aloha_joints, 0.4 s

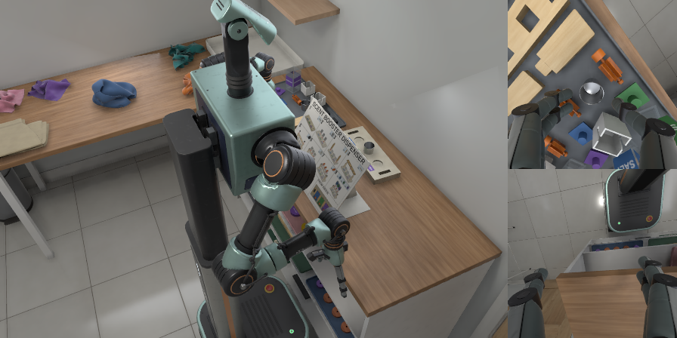R joints -40 8 135 0 -95 -80, 206 -279 91, 0 -11 -99, 9 99 -11, 126, tips 0 -75 146, 12 74 147, -12 74 147. L joints 5 53 62 55 -78 -68, 394 630 84, 2 -1 -100, -71 71 -2, 56, tips 0 37 146, 12 -36 147, -12 -36 147. Torso joints 881. Base. Camera -256 -881 1315, 25 66 -71, 92 -40 -6
[0.085, 0.926, 1.087, 0.969, -1.355, -1.179, 0.45, 0.000, 0.037, 0.146, 0.012, -0.036, 0.147, -0.012, -0.036, 0.147, -0.701, 0.141, 2.358, -0.004, -1.657, -1.393, 1.00, 0.000, -0.075, 0.146, 0.012, 0.074, 0.147, -0.012, 0.074, 0.147, 0.881, 0.000, 0.000, 0.000]

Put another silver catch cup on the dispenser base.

[0.124, 0.873, 1.009, 0.918, -1.324, -1.223, 0.45, 0.000, 0.037, 0.146, 0.012, -0.036, 0.147, -0.012, -0.036, 0.147, -0.701, 0.141, 2.358, -0.004, -1.657, -1.393, 1.00, 0.000, -0.075, 0.146, 0.012, 0.074, 0.147, -0.012, 0.074, 0.147, 0.881, 0.000, 0.000, 0.000]
